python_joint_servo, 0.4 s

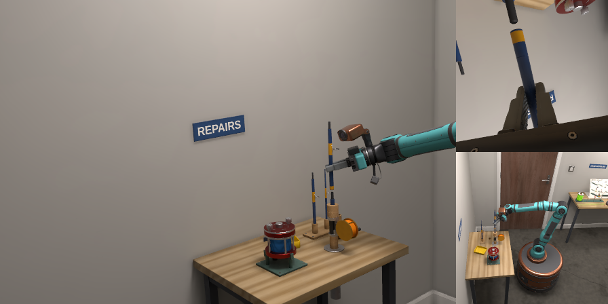R joints 5 -18 126 82 59 -101, 571 142 297, 53 80 -26, -83 55 0, 12. Base. Camera -817 1087 722, 91 -37 -20, -40 -92 -8
arm.servo_j([0.095, -0.322, 2.198, 1.440, 1.033, -1.771])
arm.gripper.move(0.012)
base.move(0.000, 0.000, 0.000)

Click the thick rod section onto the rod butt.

arm.servo_j([0.097, -0.318, 2.207, 1.447, 1.034, -1.786])
arm.gripper.move(0.000)
